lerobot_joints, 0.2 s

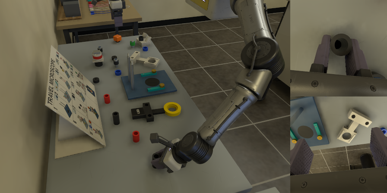R joints 80 29 -80 106 83 -97 76, 489 -84 296, 0 0 -100, 0 -100 0, 94. L joints 45 68 -84 55 155 -41 -98, 483 603 38, 50 -42 -76, -64 -77 0, 27. Torso joints 389. Base. Camera 645 1016 694, -21 -74 -64, -96 27 -1
{"right_j1.pos": 79.9, "right_j2.pos": 29.0, "right_j3.pos": -80.1, "right_j4.pos": 105.8, "right_j5.pos": 82.8, "right_j6.pos": -97.2, "right_j7.pos": 75.6, "right_grip.pos": 100, "left_j1.pos": 44.9, "left_j2.pos": 68.3, "left_j3.pos": -84.2, "left_j4.pos": 55.2, "left_j5.pos": 155.3, "left_j6.pos": -40.9, "left_j7.pos": -97.9, "left_grip.pos": 29, "t1.pos": 389.1, "forward.pos": 0.0, "left.pos": 0.0, "turn_left.pos": 0.0}

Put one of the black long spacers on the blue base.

{"right_j1.pos": 80.0, "right_j2.pos": 29.0, "right_j3.pos": -80.1, "right_j4.pos": 105.8, "right_j5.pos": 82.8, "right_j6.pos": -97.2, "right_j7.pos": 75.6, "right_grip.pos": 100, "left_j1.pos": 44.9, "left_j2.pos": 68.3, "left_j3.pos": -84.2, "left_j4.pos": 55.3, "left_j5.pos": 155.3, "left_j6.pos": -40.9, "left_j7.pos": -97.9, "left_grip.pos": 21, "t1.pos": 389.1, "forward.pos": 0.0, "left.pos": 0.0, "turn_left.pos": 0.0}
